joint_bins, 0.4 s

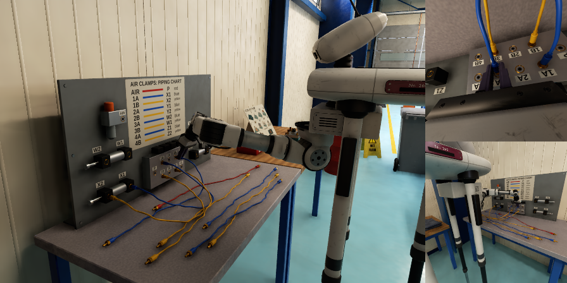R joints -36 103 94 94 -77 -70 -62, 881 -100 1008, 49 1 -87, 0 100 1, 13. Torso joints 663. Base. Camera 63 1070 1443, 46 -85 -24, -88 -48 1

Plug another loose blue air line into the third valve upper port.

131 127 129 123 132 130 129 0 128 128 128 128
